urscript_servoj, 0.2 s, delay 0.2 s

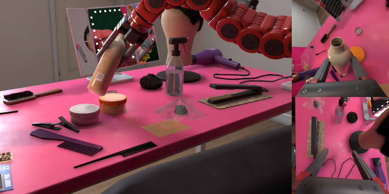R joints 33 23 -35 15 -8 -40 124, 662 42 964, 19 38 -90, 98 -16 14, 80. L joints 65 19 -25 16 -25 -29 112, 694 561 910, 57 31 -76, -32 -77 -56, 53. Torso joints 597. Camera -159 1105 1111, 74 -60 -30, -62 -78 2
servoj([0.5760, 0.3978, -0.6099, 0.2582, -0.1422, -0.6900, 2.1626]) # right
rq_move(0) # right
servoj([1.1274, 0.3240, -0.4409, 0.2847, -0.4384, -0.5039, 1.9525]) # left
rq_move(86) # left
set_torso([0.597])

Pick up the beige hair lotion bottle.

servoj([0.5743, 0.3986, -0.6084, 0.2588, -0.1391, -0.6912, 2.1639]) # right
servoj([1.1146, 0.3776, -0.4272, 0.1609, -0.4757, -0.3714, 1.8966]) # left
rq_move(118) # left
set_torso([0.596])
